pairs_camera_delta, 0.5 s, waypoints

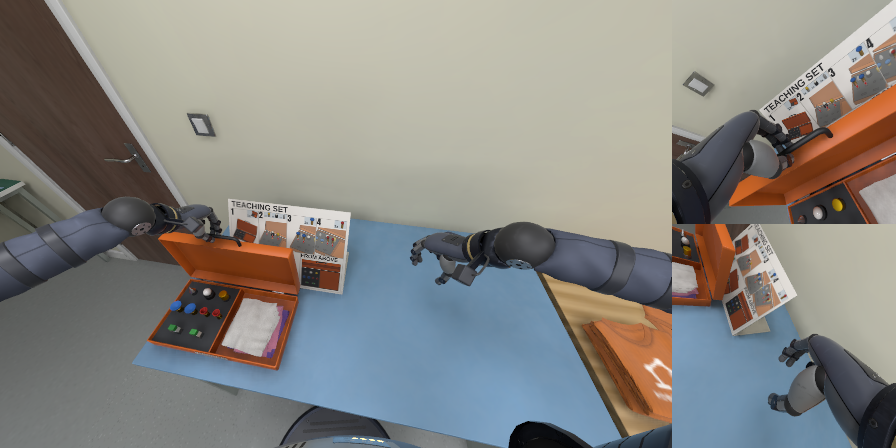R 224 111 545, 0 70 72, -52 -61 59, 51, tips 15 13 124, 24 80 125, 6 80 125, -10 40 66, -22 39 59. L -343 33 624, 1 64 77, -17 76 -63, 3, tips 15 -38 124, 24 -55 125, 6 -55 125, -10 -43 56, -22 -42 51. Base. Head -3 46. Camera 752, 0 -70 -72

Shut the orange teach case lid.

R: position x=+0 y=+0 z=+0 rotation rx=+0.1 ry=+0.0 rz=+0.0 grip=+1 thumb thumb_x=+0 thumb_y=+0 thumb_z=+0 index index_x=+0 index_y=+0 index_z=+0 middle middle_x=+0 middle_y=+0 middle_z=+0 ring ring_x=+0 ring_y=+0 ring_z=+0 little little_x=+0 little_y=+0 little_z=+0 | L: position x=-7 y=+31 z=-34 rotation rx=+5.8 ry=+0.8 rz=-0.8 grip=-2 thumb thumb_x=+0 thumb_y=-8 thumb_z=-2 index index_x=-1 index_y=+4 index_z=-1 middle middle_x=+0 middle_y=+3 middle_z=-2 ring ring_x=+0 ring_y=+0 ring_z=+0 little little_x=+0 little_y=+0 little_z=+0 | base forward=+0 left=+0 turn_left=+0.0
